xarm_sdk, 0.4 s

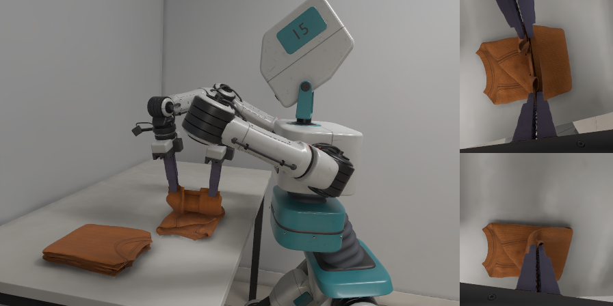R 449 -39 894, -15 -16 -98, -16 -97 18, 3. L 325 -17 894, 9 -20 -98, -18 -97 18, 3. Base. Camera 271 1021 1213, 1 -98 -18, -100 -2 6
right.set_servo_cartesian([449.1, -38.8, 893.9, 169.4, 7.1, -10.5])
right.set_gripper_position(21)
left.set_servo_cartesian([324.6, -16.5, 893.6, 169.4, -6.9, -9.4])
left.set_gripper_position(22)
base.move(0.0, 0.0, 0.0)

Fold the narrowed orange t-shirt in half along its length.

right.set_servo_cartesian([454.6, -7.1, 859.6, 170.5, 6.8, -10.6])
right.set_gripper_position(18)
left.set_servo_cartesian([330.7, 14.8, 858.6, 170.3, -6.9, -9.5])
left.set_gripper_position(13)
